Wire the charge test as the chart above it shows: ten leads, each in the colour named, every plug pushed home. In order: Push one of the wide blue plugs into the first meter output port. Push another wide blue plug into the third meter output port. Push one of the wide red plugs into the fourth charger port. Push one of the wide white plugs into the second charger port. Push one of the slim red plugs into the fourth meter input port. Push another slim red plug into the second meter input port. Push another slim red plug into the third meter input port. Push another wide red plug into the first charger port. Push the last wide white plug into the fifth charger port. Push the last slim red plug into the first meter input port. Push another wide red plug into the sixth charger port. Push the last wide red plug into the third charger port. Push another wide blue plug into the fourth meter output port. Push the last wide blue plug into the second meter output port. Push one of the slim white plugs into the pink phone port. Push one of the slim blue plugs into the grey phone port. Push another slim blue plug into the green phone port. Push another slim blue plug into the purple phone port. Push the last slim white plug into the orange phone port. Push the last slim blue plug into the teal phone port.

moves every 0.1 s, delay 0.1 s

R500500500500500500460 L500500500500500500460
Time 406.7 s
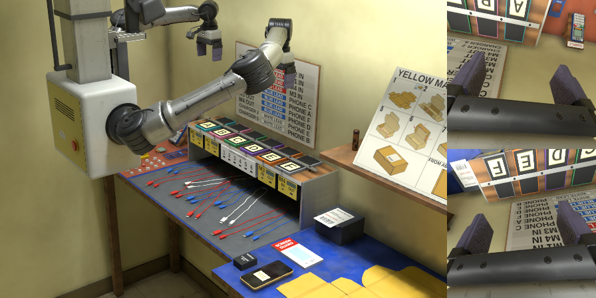C523 R545642720500600500441500581094e521610643 L484642809500600500441500581094e404610810

R498500499500500500460 L498500499500500500460
R494500498500500500460 L494500497500499500460
R483500494 L485500492500498500500
R470501490 L473501485500497500500
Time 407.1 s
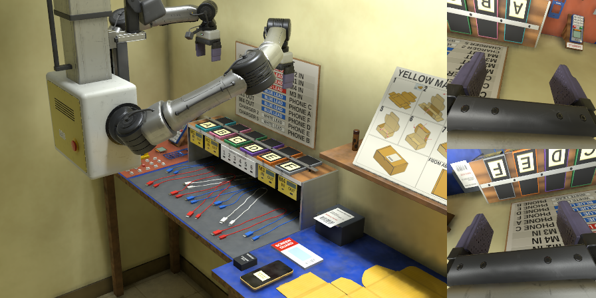C523 R542642719500600500441500581088e521610641 L481642808500600500440500580084e400609811

R458508488500500500460 L463508480500496500460
R451518489500500500460e498499479 L457518479500496500460e461502513
R448532490500500501460e499502483 L455531479499496500461e460507514
R446545490500500501466e503508487 L454546479499495501500e462515516
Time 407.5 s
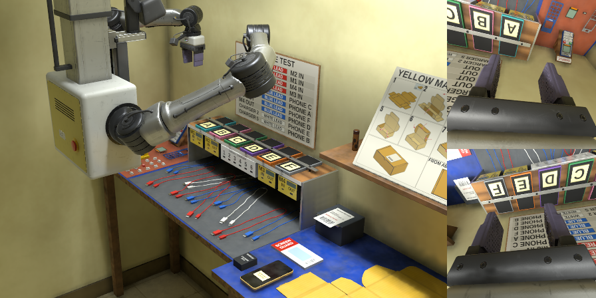C523 R525648714501600500441500581056e520610634 L466647800501600501436500576053e389609815

R447555489e505512493 L454555478499495501500e466521516
R447559490e506512501 L454559478499495500500e468524514
R449560492e507513511 L455560479500495500500e472526512
R453560495e508514521 L457560481500495501500e476527511
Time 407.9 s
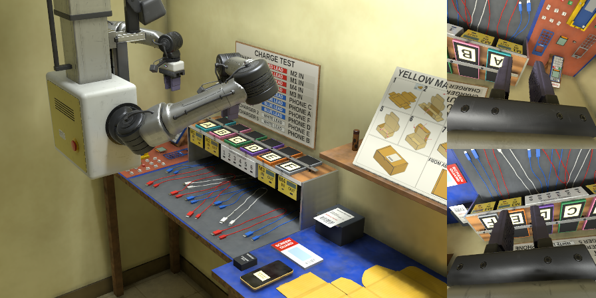C523 R501672710501600500441500581027e522614631 L446672790501600500430500571027e373618822

R463560502e510518531 L465559486499495501500e483527509
R475559510e510523539 L476559494499496500500e491527508
R483559514e509527541 L486559500500496500500e499527507
R488559514500499500500e507531539 L493558503500495500500e505530507
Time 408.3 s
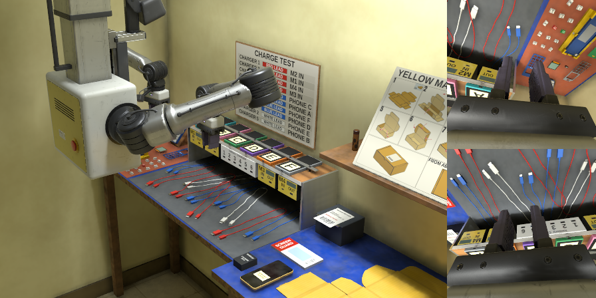C523 R487698712500600500441500581027e526621644 L433698785500600500425500566027e365629826

R492555511e506533532 L497554504e505535507
R496548507e504531523 L498548503500498500500
R498535503e503523513 L499535501
R499520501e502513506 L500519500
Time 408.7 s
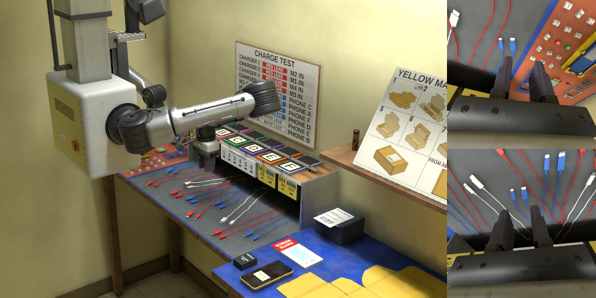C523 R484721716500600500440500580027e528635658 L431721787499600500422499563027e368643829

R501508500 L501508500
R501503500
hold
hold
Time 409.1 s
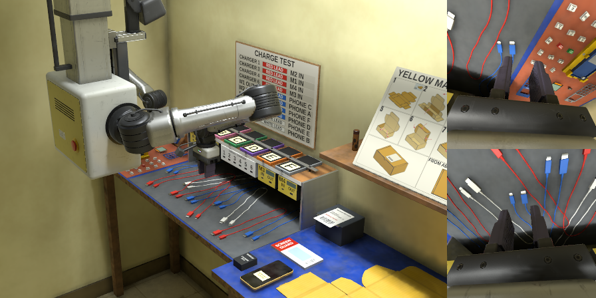C523 R484724716500600500440500580027e529639660 L431724787500600500422500563027e370646829

L500500501
R501503501 L501504502500498500500
R504510503 L503510503500497500500
R511524507 L510524509500495500500
R518537512 L518537515500493500500
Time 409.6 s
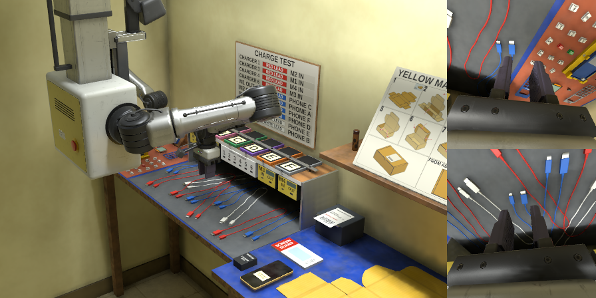C523 R484726716500600500440500580027e529640661 L432726787500600500421500561027e370647829

R522542516 L524542519500493500500
R523540516e499526511 L524540519500495499500
R517529511e498516510 L517529514500497499500
R509515506e499508505 L509516507
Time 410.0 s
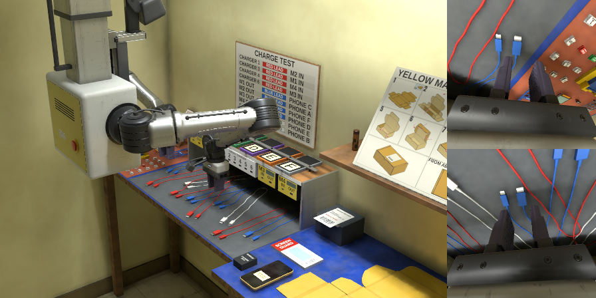C523 R494745723500600500440500580027e529653666 L442745796500600500415500553027e381657828

R503506503 L504506502
hold
hold
hold
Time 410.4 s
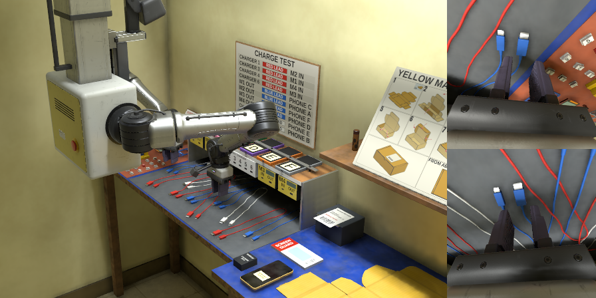C523 R496747724500600500440500580027e529654666 L443747797500600500415500552027e382657828

R501501500500501501495 L500501501
R501504500 L501505501500499500500
R502512501 L501512501500497500500
R503518501 L501517501500497500500
R502520501e499520499 L500520501500498500500e500519499
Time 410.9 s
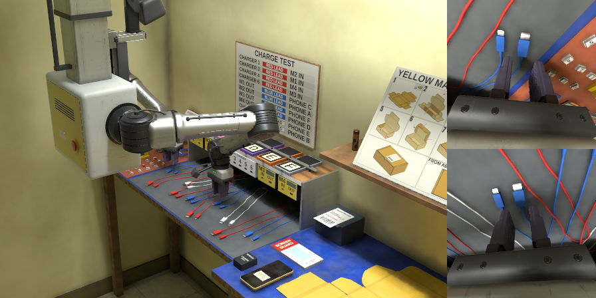C523 R496750725499600500441500581022e529656666 L444750797500600500414500550027e383659828

R501519500e500524495 L501519500500499500500e500519498
R500514499e499518497 L500514500
R500507500 L500507500
R501503501
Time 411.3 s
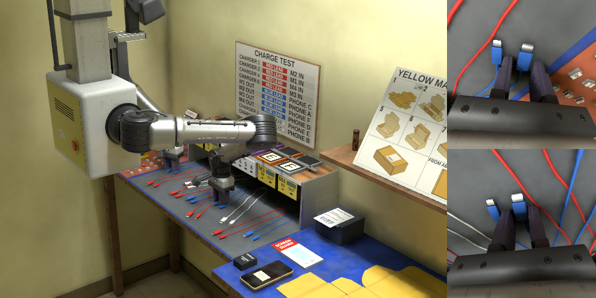C523 R497757724499600500441500581022e528664665 L444758797500600500413500549027e384665827

hold
hold
hold
R501503501500500499478 L500501500500500500473
hold
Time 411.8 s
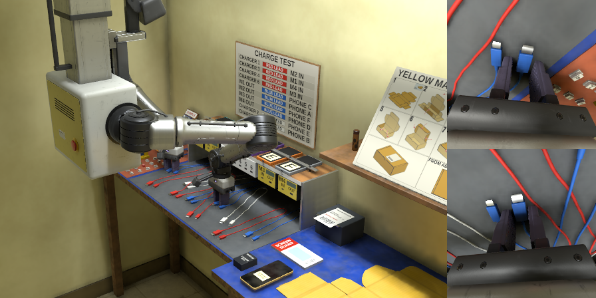C523 R497758724499600500441499580021e528665665 L444758797500600500413500549027e384666827

hold
hold
hold
hold
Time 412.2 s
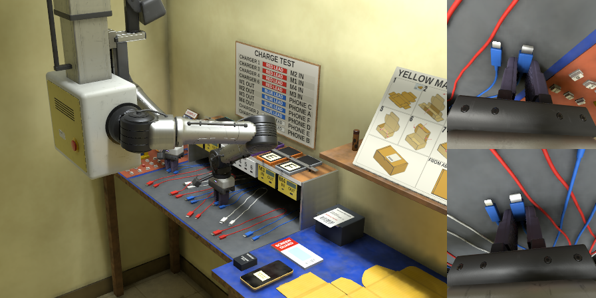C523 R497758725499600500441499580015e528665665 L444758797500600500413500549015e384666827

R499500498 L498499499
R496497496 L495495497
R489487492500503499500 L489483492500498500500
R482473486500506500500 L482469486500494500500
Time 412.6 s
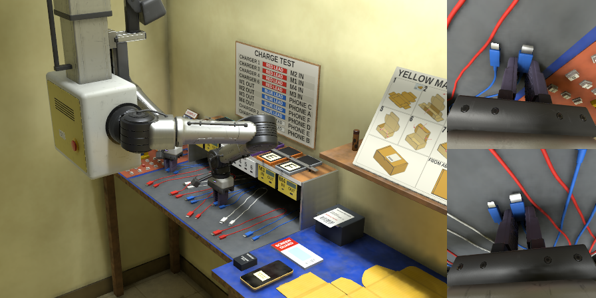C523 R495757723500600500441500581015e528665665 L442756796500600500412500548015e383665828

R482463481500516500500 L480458483500484500500
R489459478500530500500 L484452482500470500500
R499457478500541501500 L493451484499459500500e486481502
R509456478499548501500 L502454487499453500500
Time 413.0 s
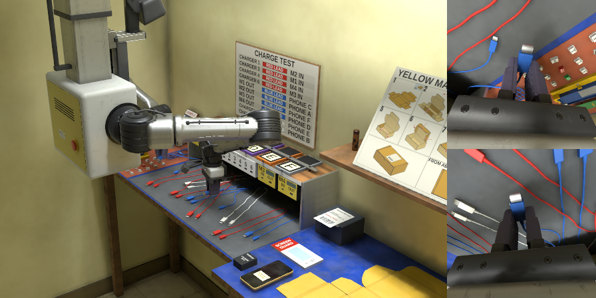C523 R489740715500600501471499596015e531657657 L435737789501600500401501517015e373659829

R515461478499551501500e502479462 L507464489499450501500
R516470478500552500500e500482464 L508478489500449501500
R516481478500552500500 L510490490500448501500
R516491478500551500500 L513498492500449500500
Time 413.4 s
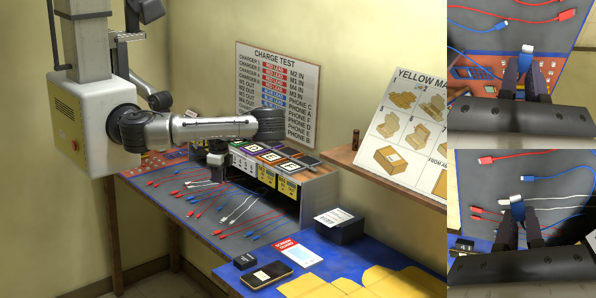C523 R496725706500600501546499589015e532649640 L438724784500600500417500445015e373653829

R518498479500552500500 L518500497500449500500e518504498
R521500482500552500500 L524500500500449500500e520501498
R526500486500552500500 L528500504500449499500e520502497
R531500489500551500500 L528502507500450499500
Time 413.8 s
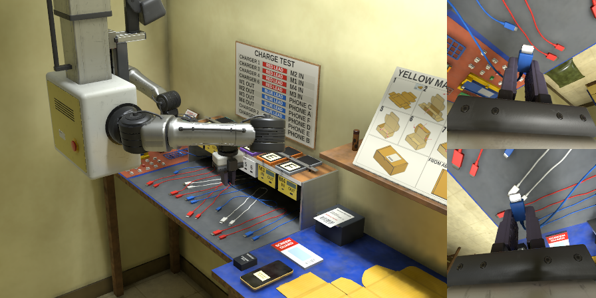C523 R504724697500600501595499530015e531651626 L447724783500600500480500402015e381655828

R534501493500551500500e496502485 L524504508500451500500
R534502498500551500500e498500493 L519508508500455500500
R530504502500548500500e500501497 L513508507500465500500
R523507505500545499500 L508505505500479500500
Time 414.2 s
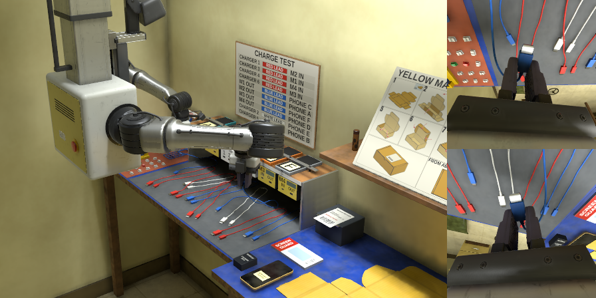C523 R519724695500600501589500455015e529652618 L456726786500600500547500412015e388658827

R514509505500536499500 L503503502500490500500
R507506503500521500500 L500501501
R503502502500509500500
hold
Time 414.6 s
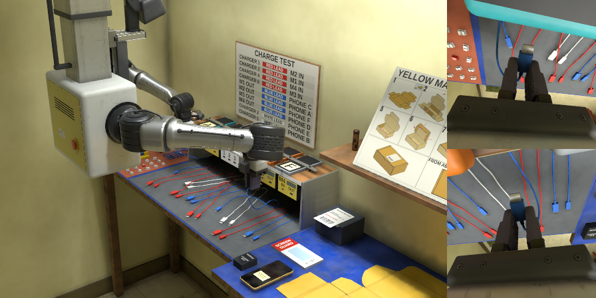C523 R524727697501600500561500421015e530654620 L458727788500600500559500420015e390659827

R500500500500501500500
hold
hold
hold
R504502503
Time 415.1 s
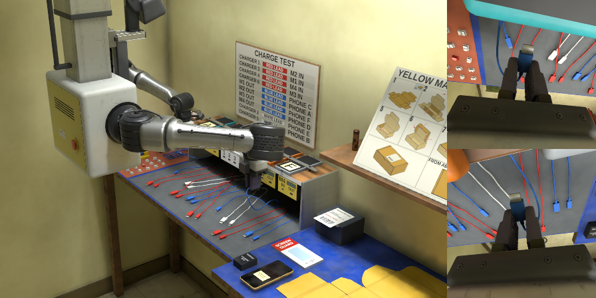C523 R524727697501600500559500419015e530654620 L458727787500600500559500419015e390659827

R507503505
R510503507
R512503509
R511503509
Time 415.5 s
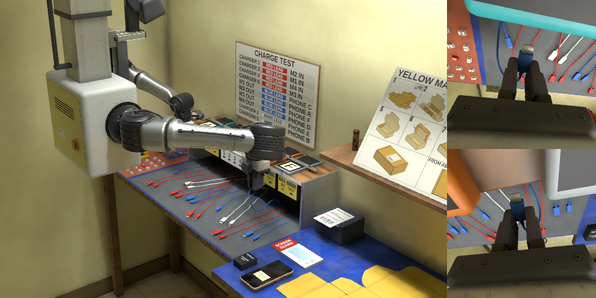C523 R527728699501600500559500419015e530654622 L458727788500600500559500419015e390659827

R510501507501500499500
R508500505
R506500504
R505500504
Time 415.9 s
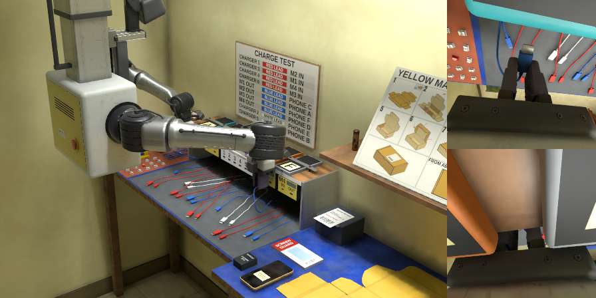C523 R532729702501600501559500419015e531655625 L458727788500600500559500419015e390659827

R504500504
R505500503
R505500504
R505500504500500500500
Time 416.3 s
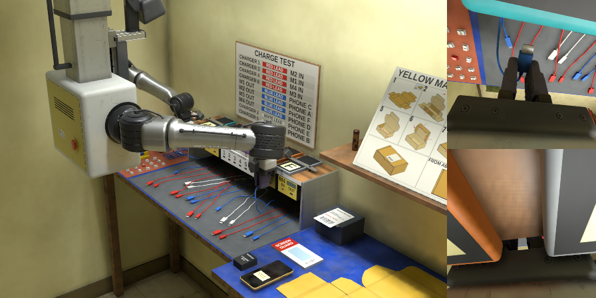C523 R533729703501600501559500419015e531655626 L457727787500600500559500419015e390659827

hold
hold
R506500505
R508499506
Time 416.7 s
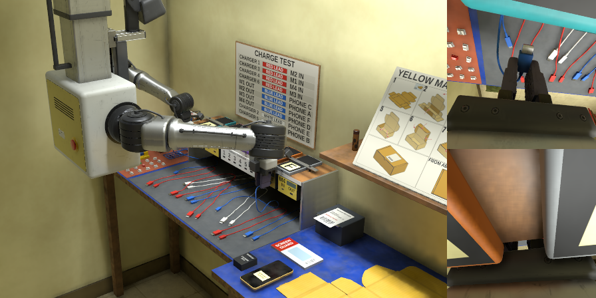C523 R533729703501600500559500419015e531655626 L457728787500600500559500419015e390659827

R509498507e501497505
R508498506e502497504
Re500498503
R507498505
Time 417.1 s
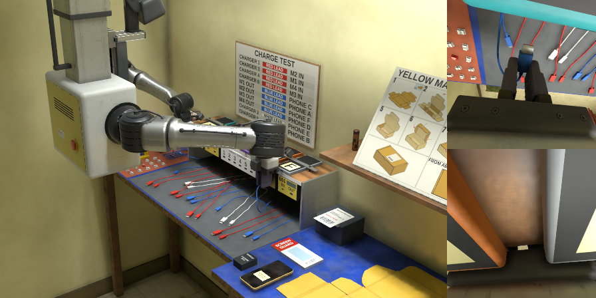C523 R534729704500600499559500419015e531654628 L457728787500600500559500419015e390659827

R505499504
R502500502
R501500501
hold
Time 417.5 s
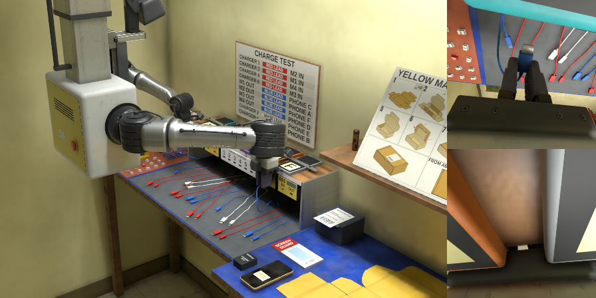C523 R534729704500600500559500419015e531654627 L457727787500600500559500419015e389659827

R501500501
hold
hold
R501500501500500500512
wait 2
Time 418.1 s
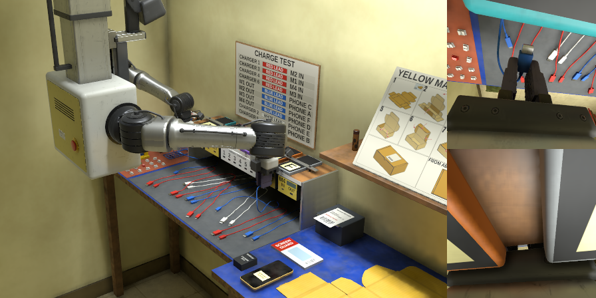C523 R534729704501600500559500419015e531654627 L457727787500600500559500419015e390659827

hold
hold
hold
R500497500 L502501501
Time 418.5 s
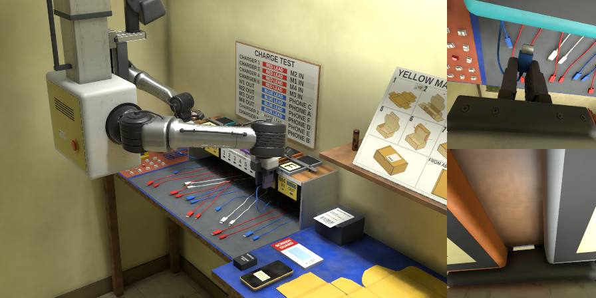C523 R534729704501600500559500419027e531654627 L458727787500600500559500419015e390659827

R500491500 L505502503500499500500
R498483499 L509503505
R496475496500499500500 L512503508
R488477491500492500500 L512502508
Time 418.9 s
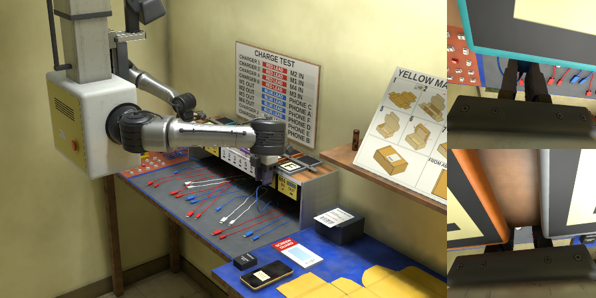C523 R534724704501600500559500420027e531653626 L460728789500600500560500420015e391659826

R477487483500481500500 L510502508
R468496476500468500500 L508501506
R463500473500456500500e493497475 L506501504
R462500471500448500500e492496475 L505500503
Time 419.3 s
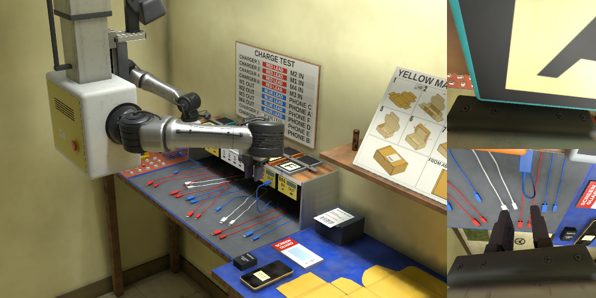C523 R523718695501600501584500447027e529650618 L465729792500600500560500420015e393660826

R461500471499445501500e492500476 L505500503
R461500471499444501500e492500476 L505500504
R462501471500444501500e491500476 L505499504501500499500
R469502475500444500500 L505499504
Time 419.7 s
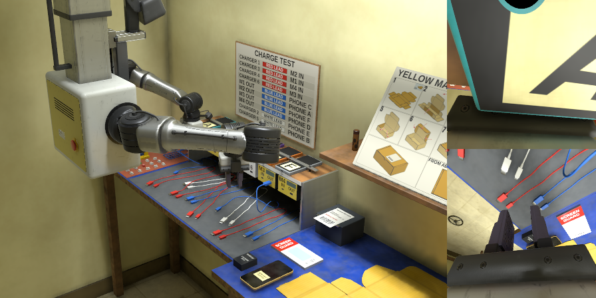C523 R506718682500600501596500527027e526650607 L466729793499600499560500420015e395660825

R480505484499444500500
R488513491499444500500 L504499503
R492524493500444500500e501506501
R493534493500444500500
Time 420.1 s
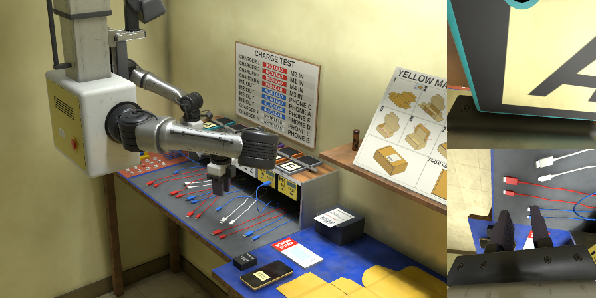C523 R497723675500600500543500590027e524651602 L466729794499600500560500420015e395660825

R495540495500444500500e503519507
R497541497500446500500e502525507
R500537499500450500500e501525506
R501526500500461500500
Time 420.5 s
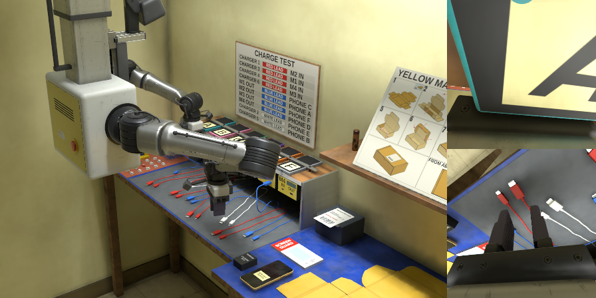C523 R494740673499600500462500593027e525659604 L466729794499600500560500420015e395660825

R502516501500476500500
R502506501500489499500e500506500
hold
R501500500500500500500
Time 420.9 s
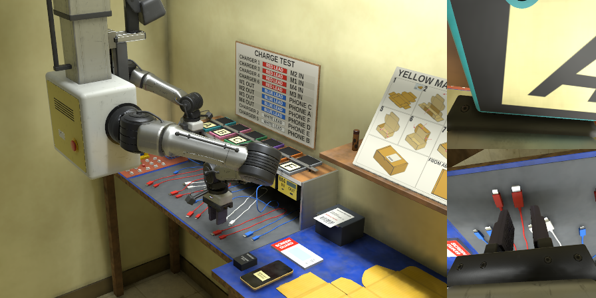C523 R494747672500600499435500576027e525664606 L466729794499600500560500420015e395660825

hold
R502499501
L505499503
L507498505
L509497507
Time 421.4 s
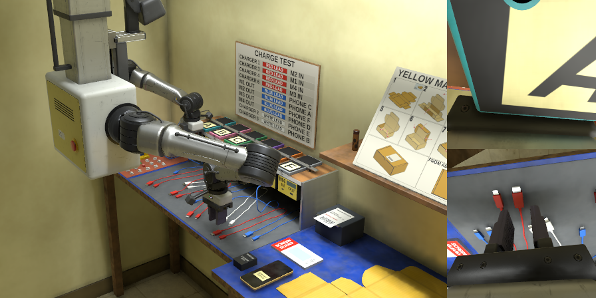C523 R494747672500600499435500576027e525664606 L466729794499600500560500420015e395660825

L510497507
L508497506
hold
L506497504
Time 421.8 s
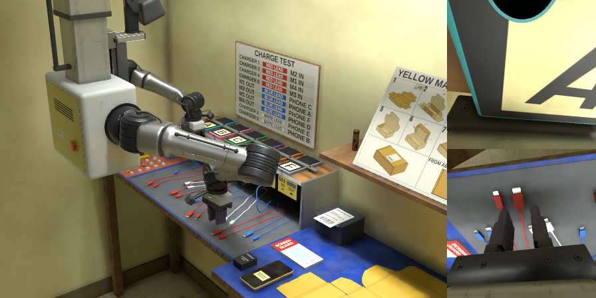C523 R494747672500600499435500576027e525664606 L467729794498600499560500420015e396660825

L503498502
L502499501
L501499501
hold
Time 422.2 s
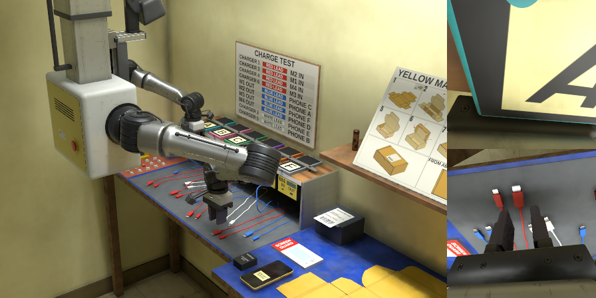C523 R494747673500600500435500576027e525664606 L467729794499600500560500420015e395660825

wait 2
R502502501500501500500
R504505501
R506512502501502500500
R507518502501503500500
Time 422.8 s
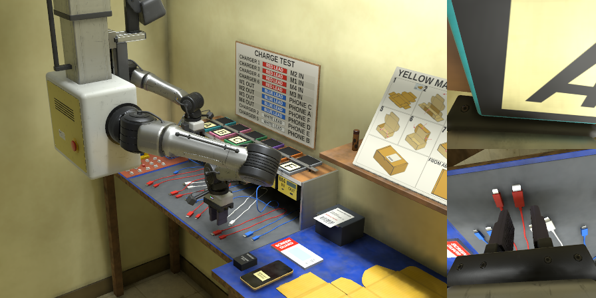C523 R495748673500600500436500577027e525665606 L467729794500600500560500420015e395660825

R505520502500503500500
R502518501
R501513500
R501507500
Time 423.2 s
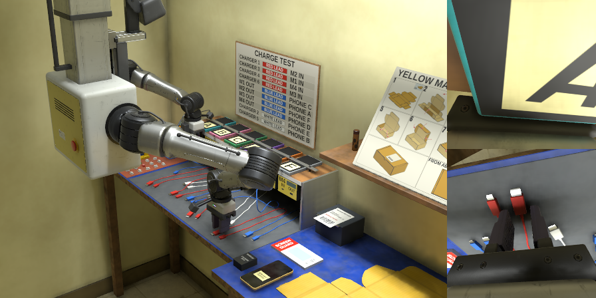C523 R497756673500600500439500579027e525669608 L467729794500600500560500420015e395660825

R501503501
hold
hold
hold
R501499500500500500473 L501499501500500500512
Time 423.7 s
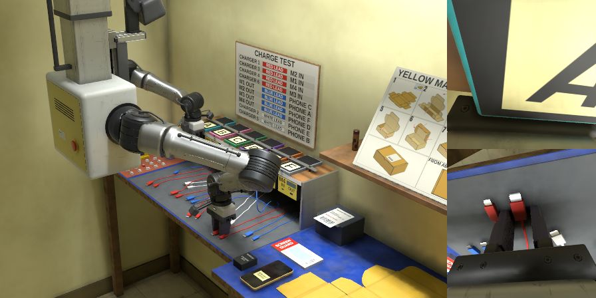C523 R497758673500600500439500579027e525670609 L467729794500600500560500420015e395660825

hold
hold
R500500501
hold
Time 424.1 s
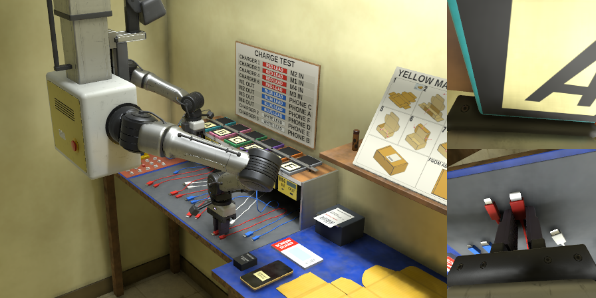C523 R497757673500600500439500579015e525670609 L468729795500600500560500420027e395660825

L499500499
R500499500
R500495500
R500486500500502500500
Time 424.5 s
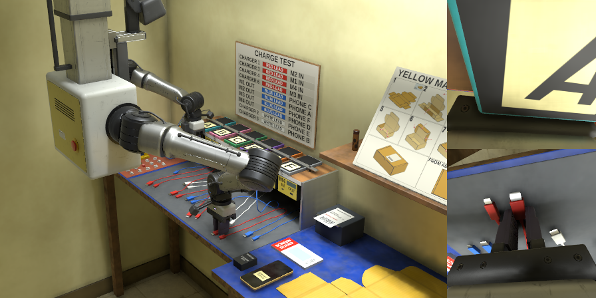C523 R497757673500600500439500579015e525670609 L467729794500600500560500420027e395660825

R499474501500506500500
R496465505500516500500 L500497500
R492460511500530500500e502488501 L500492500
R488457517500541500500e505489510 L498483499
